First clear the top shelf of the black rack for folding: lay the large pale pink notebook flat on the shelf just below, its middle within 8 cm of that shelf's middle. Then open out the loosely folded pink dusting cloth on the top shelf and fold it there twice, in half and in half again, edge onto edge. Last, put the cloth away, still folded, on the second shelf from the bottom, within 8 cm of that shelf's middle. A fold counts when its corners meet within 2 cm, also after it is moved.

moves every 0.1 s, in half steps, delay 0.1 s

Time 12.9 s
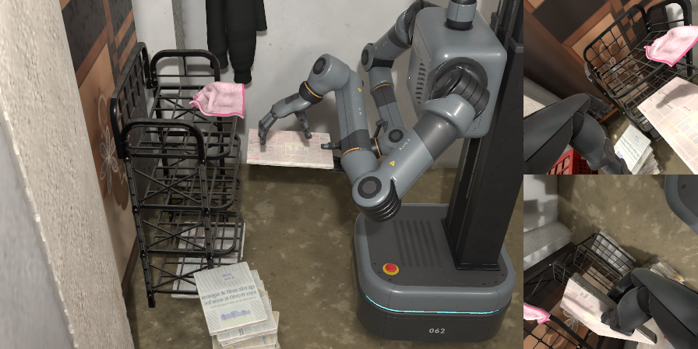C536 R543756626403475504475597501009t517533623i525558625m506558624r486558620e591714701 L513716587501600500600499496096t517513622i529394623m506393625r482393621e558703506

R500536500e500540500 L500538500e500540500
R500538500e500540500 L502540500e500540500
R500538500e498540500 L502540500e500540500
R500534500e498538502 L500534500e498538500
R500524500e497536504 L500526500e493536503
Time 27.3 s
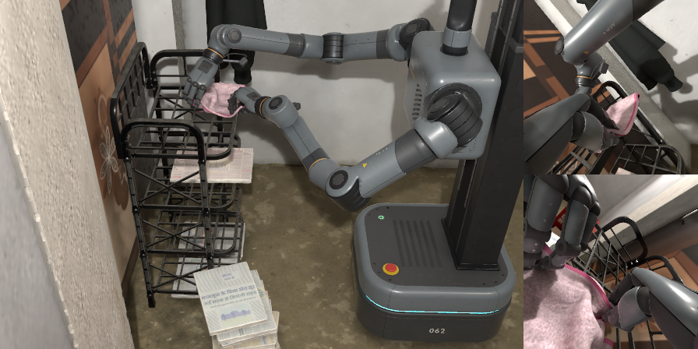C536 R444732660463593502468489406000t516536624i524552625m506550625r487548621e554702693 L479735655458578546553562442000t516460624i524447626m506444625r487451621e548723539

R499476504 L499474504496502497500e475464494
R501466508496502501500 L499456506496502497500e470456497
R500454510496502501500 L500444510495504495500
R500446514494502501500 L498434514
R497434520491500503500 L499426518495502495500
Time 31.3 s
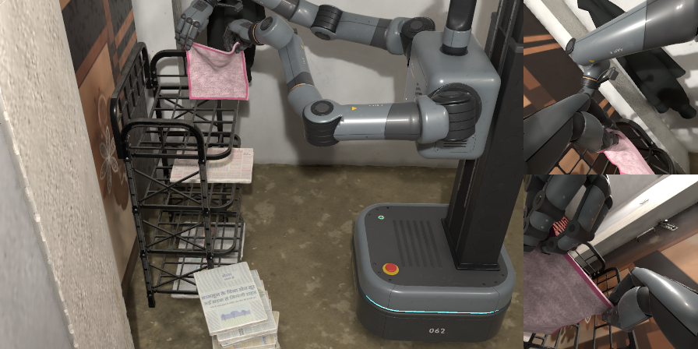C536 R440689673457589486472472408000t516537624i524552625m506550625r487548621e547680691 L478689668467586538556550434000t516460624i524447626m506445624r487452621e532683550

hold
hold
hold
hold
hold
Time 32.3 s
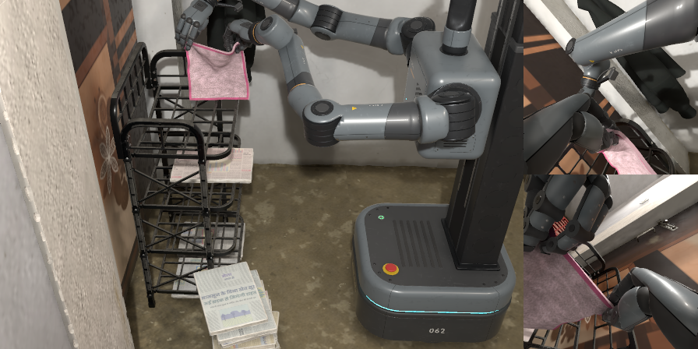C536 R440689673457589486472472408000t516537624i524552625m506550625r487548621e547680691 L478689668467586538556550434000t516460624i524447626m506445624r487452621e532683550

hold
R500508498 L500506498498500498500
R501516496498502500500 L499516496
R500530488498504500500 L498530487496502497500
R498540477 L498542477
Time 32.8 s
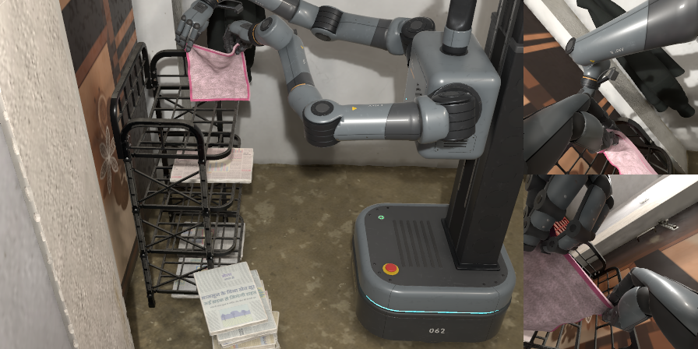C536 R440691673457589485471471409000t516537624i524552625m506550625r487548621e548681691 L478691668468587537557549434000t516460624i524447626m506445624r487452621e532684550

R497550461500502502500 L497550461498502498500
R497556449500502502500 L497556447498502498500
R498560439498502500500 L497558437
R497558433 L498558431e511532433
R496558428500500500500 L496558428e514526431
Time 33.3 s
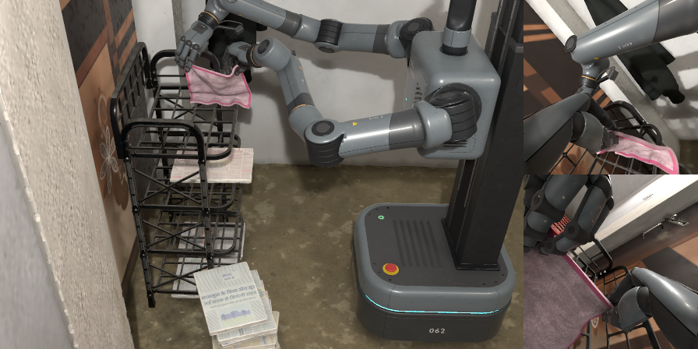C536 R439704662456589486469470410000t516537624i524552625m506550625r487548621e550692692 L477704656470588536556547432000t516460624i524447626m506445624r487452621e533692539

R496554430 L496556428e520530432
R496556428 L496556428e523530437
R496554428 L496556428
R497552433 L496552430
R497548437 L497548435
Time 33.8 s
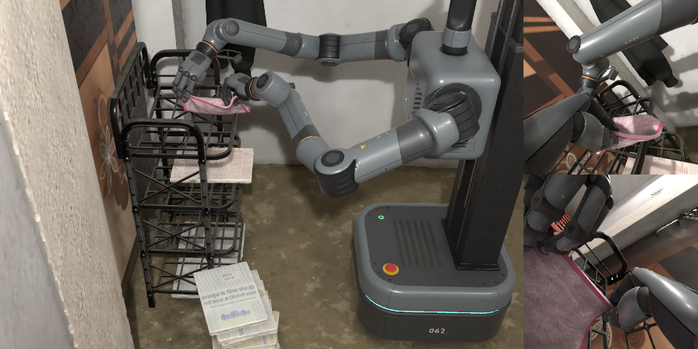C536 R439720643457589485469470410000t516537624i524552625m506550625r487548621e550702687 L477719637470588536556547432000t516460624i524447626m506445624r487452621e539700521

R498544441e493516479 L496542439
R497536445e495510481 L497536445
R498524455 L498526455
R498518465 L498518463
R500512478 L498512475
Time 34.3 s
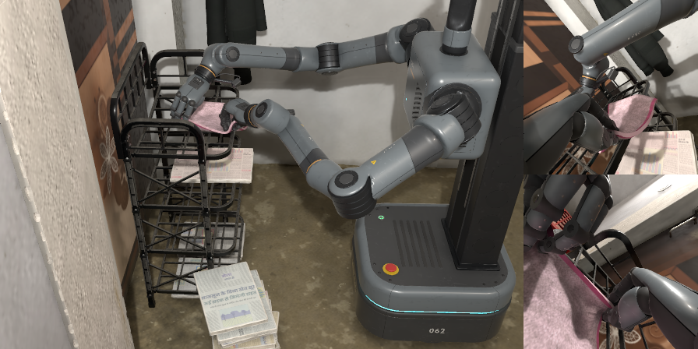C536 R438730627456589485469470410000t516537624i524552625m506550625r487548621e548706681 L476730621470588536556547432000t516460624i524447626m506445624r487452621e546704509

R500508486 L498508486
hold
R500500498 L500500498
hold
hold
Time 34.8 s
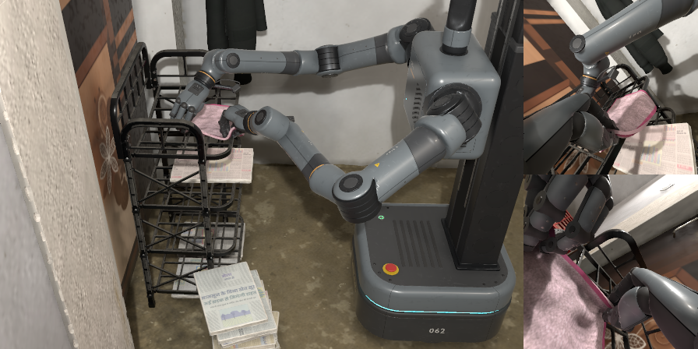C536 R438732624456589485469470410000t516537624i524552625m506550625r487548621e548707679 L476732618470588536556547432000t516460624i524447626m506445624r487452621e548704506

R500500500
hold
hold
Rt505531485i498482491m500493495r500503501 Lt505471485i498520491m500506496r500497500
Rt502511495i500499498m500505499r499508500 Lt502491495i500503498m500497499r499492500
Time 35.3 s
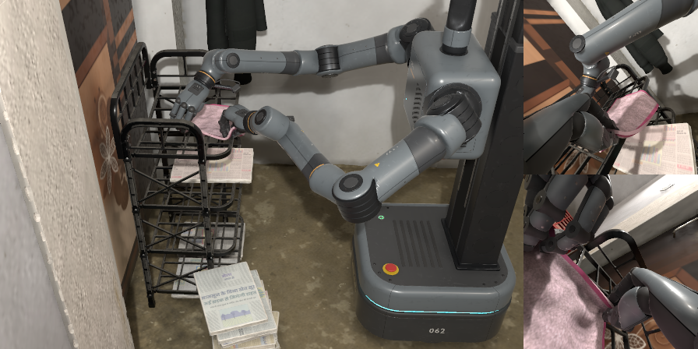C536 R438732624456589485469470410000t516537624i524552625m506550625r487548621e548707679 L476732618470588536556547432000t516460624i524447626m506445624r487452621e548704506

Rt501493499i501508499m500512500r498517500 Lt501510499i501494498m500489500r498483501
Rt501489500i501515500m500513500r499514500 Lt501515500i501485500m500488501r499487500
Rt501487501i501515499m500514500r499509500 Lt501516501i502483499r499491500
Rt500492501i501509500m500507500r500505500 Lt500509501i501490500r500495500
Rt500495501i500502500 Lt500502500i500498500
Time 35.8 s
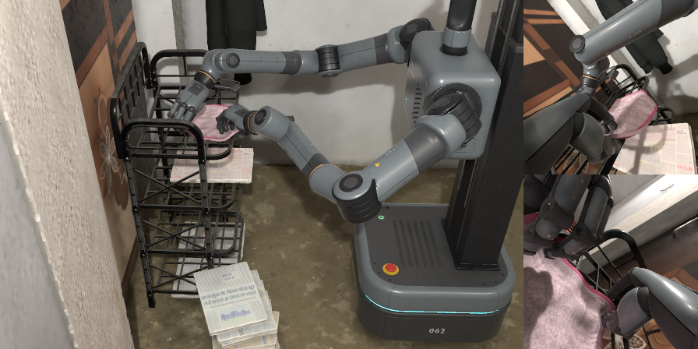C536 R438732624456589485469470410020t517529623i525566625m506565624r486564621e548707679 L476732618470588536556547432022t517472623i525434625m506433625r486436621e548704506

Li500502500m500501500r500498500
Rr500501500 Lm500501500
Ri500499500 Lt500499500
Rt501501499
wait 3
R500494500t500499500m500501500 L505496497t500505500i500496500m500495500r500495500
R500486500t500497500i500503500m500503500r500503500 L507492493t500509500i501491500m500491500r499491500
